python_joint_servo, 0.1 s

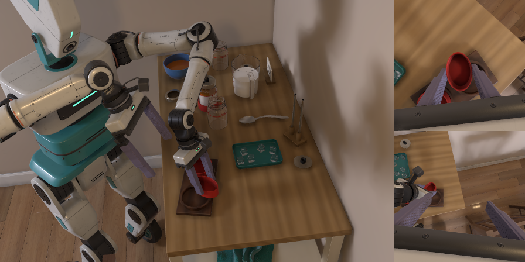R joints 127 26 -96 90 -73 80 -140, 518 -51 373, 38 18 -91, 43 -90 0, 128. L joints 106 28 -118 102 -96 65 -99, 509 123 80, 26 3 -96, 9 -100 0, 57. Torso joints 348. Base. Camera 1151 -548 1163, -52 53 -67, 76 64 -8
right.servo_j([2.217, 0.450, -1.681, 1.572, -1.268, 1.405, -2.440])
right.gripper.move(0.128)
left.servo_j([1.844, 0.485, -2.052, 1.788, -1.680, 1.130, -1.722])
left.gripper.move(0.057)
torso.move(0.348)
base.move(0.000, 0.000, 0.000)

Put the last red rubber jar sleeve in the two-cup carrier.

right.servo_j([2.215, 0.450, -1.682, 1.575, -1.271, 1.402, -2.438])
left.servo_j([1.860, 0.440, -2.049, 1.844, -1.681, 1.140, -1.627])
left.gripper.move(0.056)
torso.move(0.350)
